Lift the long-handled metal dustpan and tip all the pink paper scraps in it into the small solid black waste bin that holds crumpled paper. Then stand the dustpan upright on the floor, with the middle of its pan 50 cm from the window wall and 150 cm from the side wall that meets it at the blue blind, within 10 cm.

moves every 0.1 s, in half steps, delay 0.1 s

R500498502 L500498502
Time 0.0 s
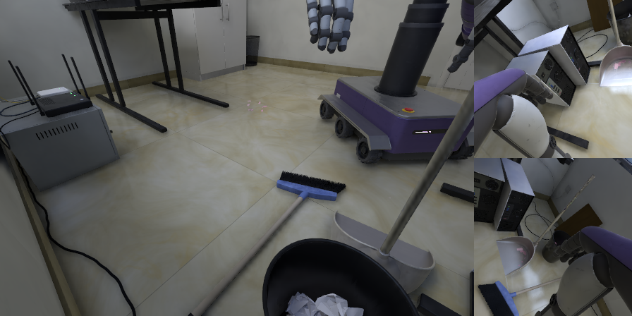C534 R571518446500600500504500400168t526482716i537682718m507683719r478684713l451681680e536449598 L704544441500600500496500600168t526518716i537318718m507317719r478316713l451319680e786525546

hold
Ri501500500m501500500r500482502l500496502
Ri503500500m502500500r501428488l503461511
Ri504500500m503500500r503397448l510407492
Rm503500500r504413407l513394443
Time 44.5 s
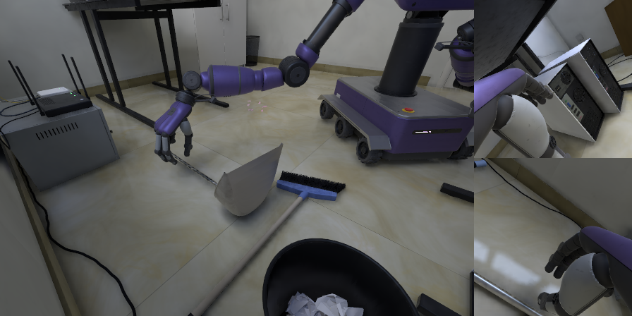C534 R431636464503600498430501429051t526543717i541620719m511621719r483570616l462568604e565555515 L715567413502591458496542591168t526518716i537318718m507317719r478316713l451319680e801574537

hold
hold
hold
hold
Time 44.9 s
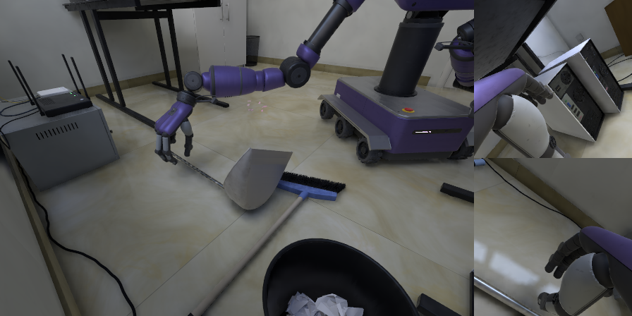C534 R431636464502600498430500429051t526543717i541620719m511621719r483570616l462568604e566556515 L715567413502591458496542591168t526518716i537318718m507317719r478316713l451319680e800574537

R498500500
hold
hold
hold
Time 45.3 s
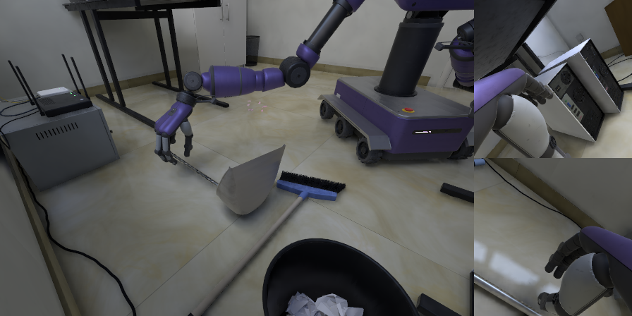C534 R431637464502600498430500429051t526543717i541620719m511621719r483570616l462568604e566556515 L715567413502591458496542591168t526518716i537318718m507317719r478316713l451319680e800574537

hold
hold
hold
hold
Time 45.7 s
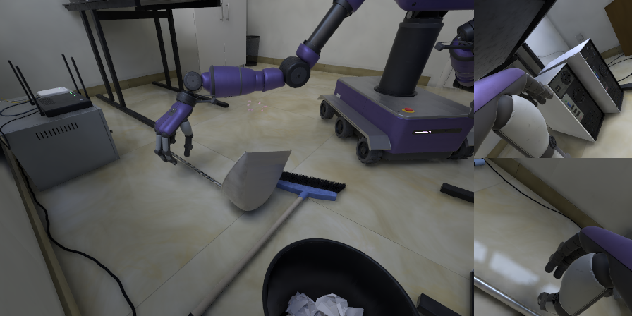C534 R431637464502600498430500429051t526543717i541620719m511621719r483570616l462568604e566556515 L715567413502591458496542591168t526518716i537318718m507317719r478316713l451319680e800574537

hold
hold
hold
hold
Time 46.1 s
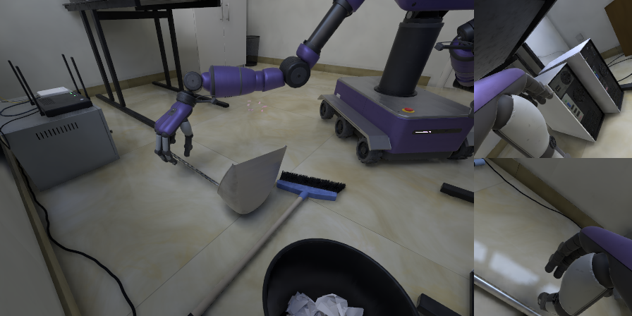C534 R431637464502600498430500429051t526543717i541620719m511621719r483570616l462568604e566556515 L715567413502591458496542591168t526518716i537318718m507317719r478316713l451319680e800574537

hold
R511502508
R522506515
R531514522e534520505
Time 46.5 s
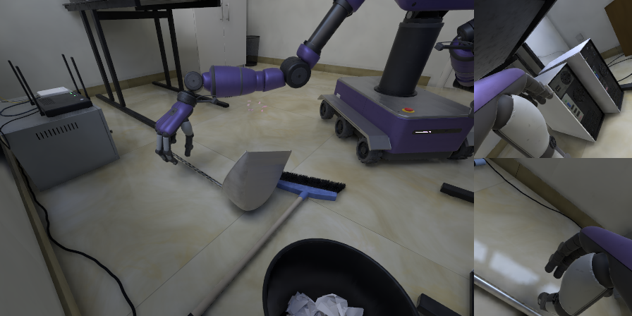C534 R433637466501600498429500429051t526543717i541620719m511621719r483570616l462568604e568557516 L715567413502591458496542591168t526518716i537318718m507317719r478316713l451319680e800574537

R535524525500500500500
R531536522
R528544520
R518550513
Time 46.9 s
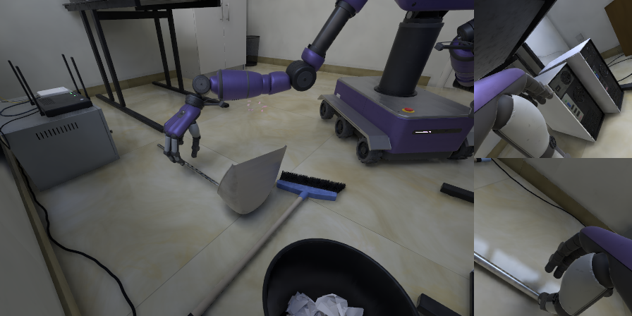C534 R439643470501600498429499429051t526543717i541620719m511621719r483570616l462568604e574561518 L715567413502591458496542591168t526518716i537318718m507317719r478316713l451319680e800574537

R511552508t500503500i500497500m500496500
R504548503t500504500i500496500
R502538502m500496500
R500526500t500503500i500496500m500496500e502500486
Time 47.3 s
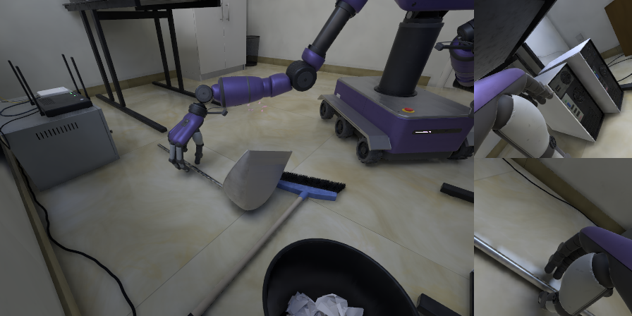C534 R441655471502600498430500429043t527547717i541617719m511617719r483570616l462568604e574561519 L715567413502591458496542591168t526518716i537318718m507317719r478316713l451319680e800574537

R502518500t500503500i500496500m500496500e504502486
R502510500t500503500i500496500m500496500e505502493
R500502502t500503500i500496500m500496500e504500497
Rt499503500i500496500m500496500e504500497
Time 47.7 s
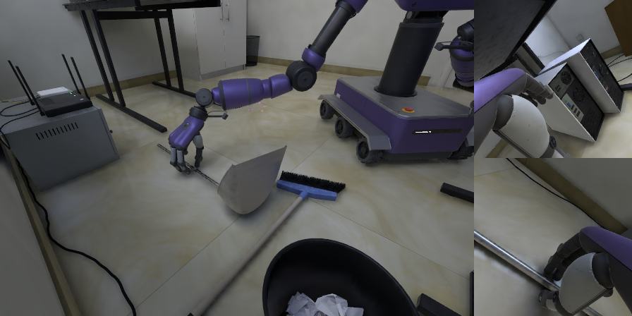C534 R441657471502600499429500429036t527549717i541612719m511612719r483570616l462568604e574561517 L715567413502591458496542591168t526518716i537318718m507317719r478316713l451319680e800574537

Rt499504500i500496500m500496500
Ri500496500m500496500
Rt499505500i500496500m500496500
R500502500500500502500t499506500i500496500m500496500
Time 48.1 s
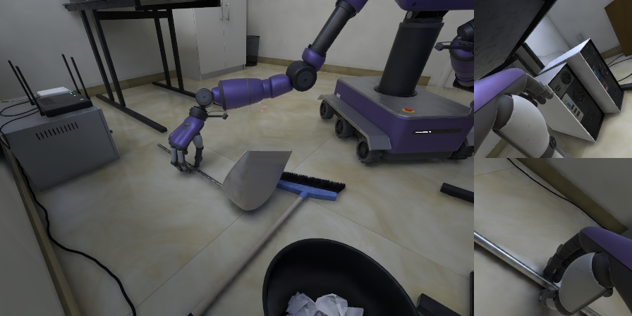C534 R441657471502600499429501429030t527551718i541607719m511607719r483570616l462568604e575561517 L715567413502591458496542591168t526518716i537318718m507317719r478316713l451319680e800574537

Ri500496500m500496500
Rt500507499i500496500m500496500
R500504500t500507499i500496500m500496500
Ri500496500m500496500
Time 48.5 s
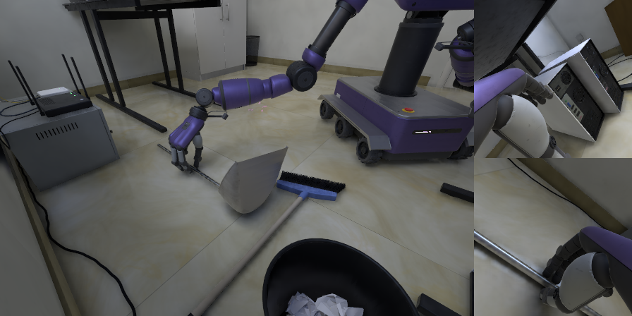C534 R441657471501600499429500429019t526557718i541602719m511602719r483570616l462568604e575561517 L715567413502591458496542591168t526518716i537318718m507317719r478316713l451319680e800574537

Rt500505500i500495500m500495500
Rt499500500i500495500m501500500
Rt500508498i500498499m500498499r500500499l501500499
Rt502521493i498492496m500492495r500501495l501501496
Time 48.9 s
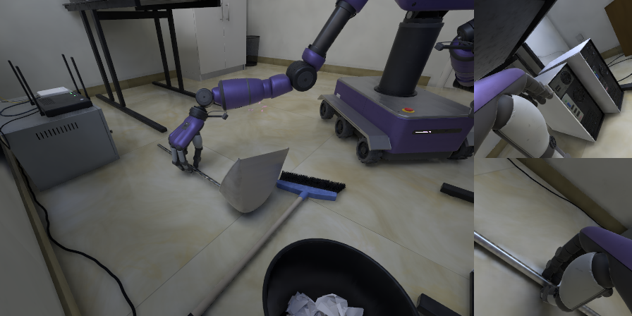C534 R441657471501600499429500429016t526557718i542599720m511600719r483570616l462568604e575561517 L715567413502591458496542591168t526518716i537318718m507317719r478316713l451319680e800574537

R502502502t503534488i497487494m499486493r500500495
Rt504536487i497484494m499485493r500500495l501501496
R500500500r500500495l501501496
R500498500r500501495l501501496
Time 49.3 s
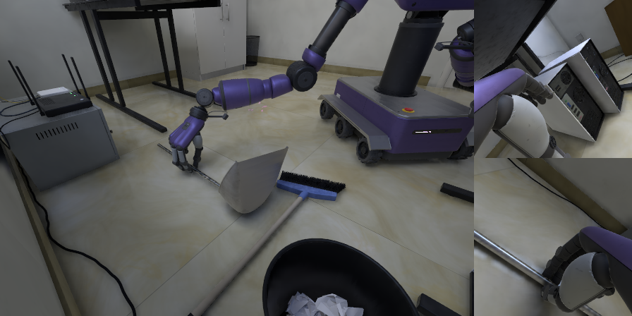C534 R441657471501600499429500429012t526560717i542599719m511599718r483571609l463570598e575561517 L715567413502591458496542591168t526518716i537318718m507317719r478316713l451319680e800574537

R500492500502500502500r500501495l501501496
R500484498r500501495l500501496
R500474498503500504500
R503468496505500507500r499501495l500501496
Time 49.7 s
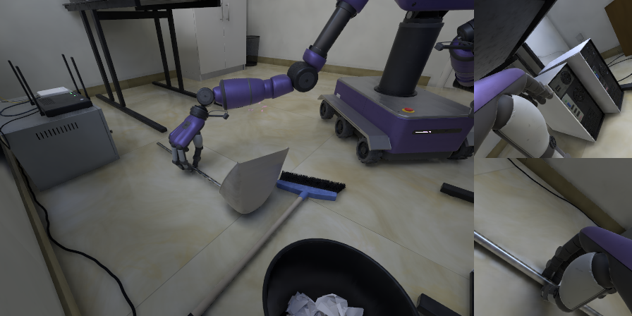C534 R441654471499600501429500429012t527561717i542599719m511599719r483571603l462571593e577562517 L715567413502591458496542591168t526518716i537318718m507317719r478316713l451319680e800574537

R503466494507500507500
R499466492507498505500t503533488i496483493m498484492r499502496l500501497
R497472494506498503500
R497478496502498502500
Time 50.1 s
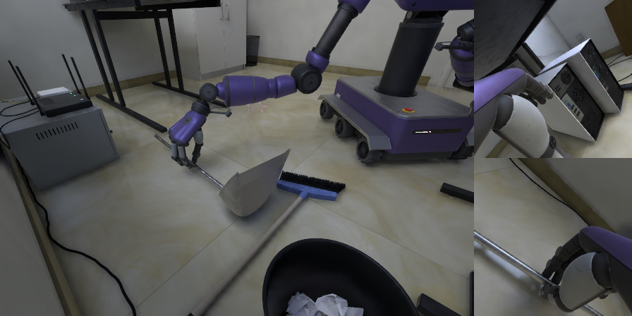C534 R441648470494600506430500429012t526561717i541599719m511600719r482573599l462573590e581564517 L715567413502591458496542591168t526518716i537318718m507317719r478316713l451319680e800574537

R499488496t504532489r500503498l500501499
hold
R500498500
R500498500500500500500
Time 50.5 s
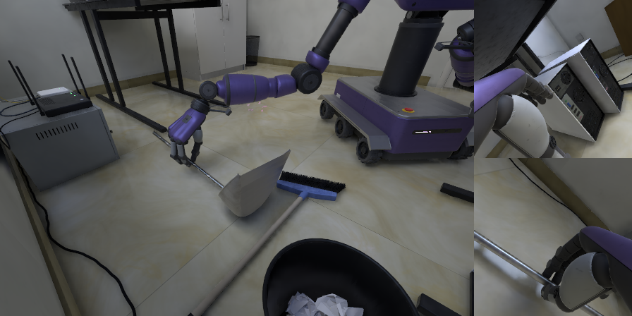C534 R440646470493600507430500429012t526561717i541600719m510600719r483575598l461574589e581564517 L715567413502591458496542591168t526518716i537318718m507317719r478316713l451319680e800574537

hold
R500496500
R502496502498500500500
hold
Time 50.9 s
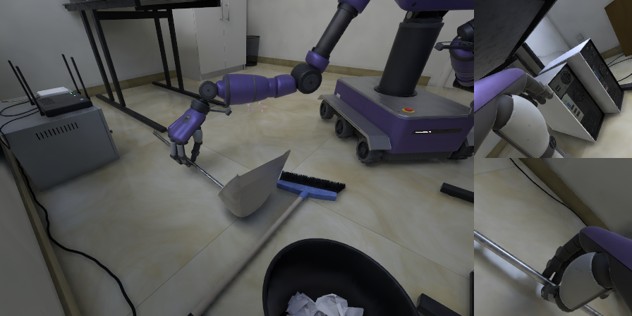C534 R440646470493600507430500429012t526561717i541600719m510600719r483576598l461574589e581564517 L715567413502591458496542591168t526518716i537318718m507317719r478316713l451319680e800574537

R500492498500500502500
R501482494501498504500
R499468490505498507500
R496456485507496507500e506502485
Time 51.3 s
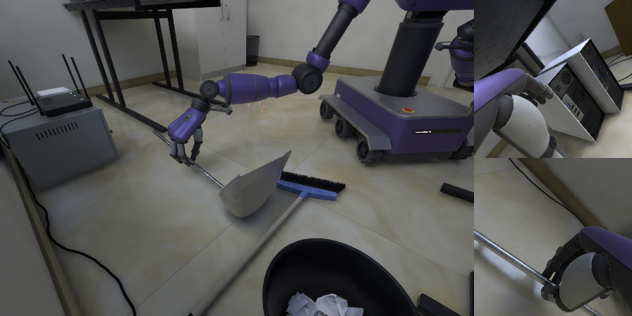C534 R440644469491599508430500428012t526561717i541600719m510599719r483576598l461574589e582564517 L715567413502591458496542591168t526518716i537318718m507317719r478316713l451319680e800574537

R485446476509492509500
R472438470511488512500
R460434468512486514500
R454434468510484513500
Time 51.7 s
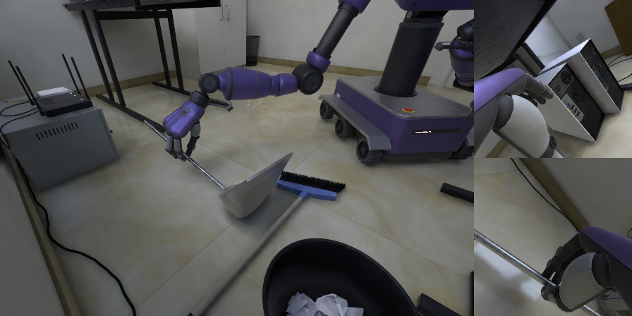C534 R436633464483597515435500424012t526561717i541600719m510600719r483576598l461574589e582564516 L715567413502591458496542591168t526518716i537318718m507317719r478316713l451319680e800574537

R451434471510484513500
R449436475508484515500e459478492
R450434481508486517500e465482493
R453432492508488517500e472484500
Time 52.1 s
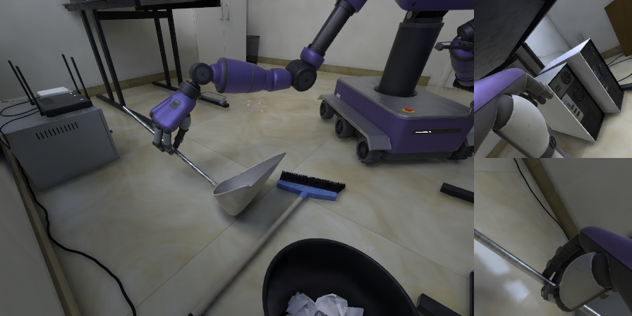C534 R425620459471593521444501417012t526561717i541600719m510599719r483576598l461574589e573560515 L715567413502591458496542591168t526518716i537318718m507317719r478316713l451319680e801574537

R455430506508492519500
R457430517508496519500
R459432523510498519500
R460432525510500519500
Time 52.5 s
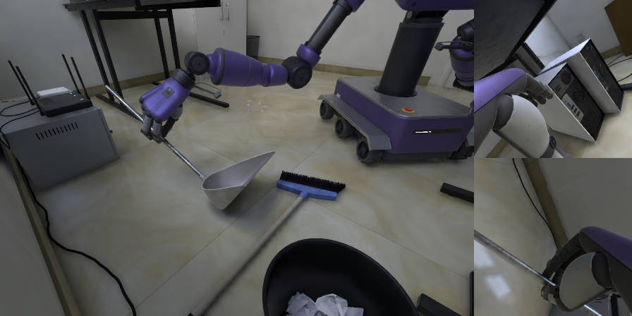C534 R413603461456585528448501415012t526561717i541600719m510599719r483576598l461574589e567557518 L715567413502591458496542591168t526518716i537318718m507317719r478316713l451319680e801574537

R460432525511500522500e493496505
R460432525511500522500i497481493m500483492e496498503
R465432522513500522500e496498503
R471434518515500524500e501500504
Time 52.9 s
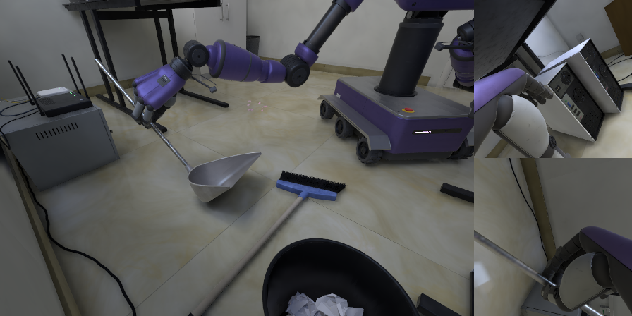C534 R405590466445576534447500415012t526561717i541600719m511599719r483576598l461574589e566556520 L715567413502591458496542591168t526518716i537318718m507317719r478316713l451319680e800574537

R482436512515500526500e510506501
R495442507515500524500e518512498
R510448501515502524500e530518488
R527454496515506522500e544526472
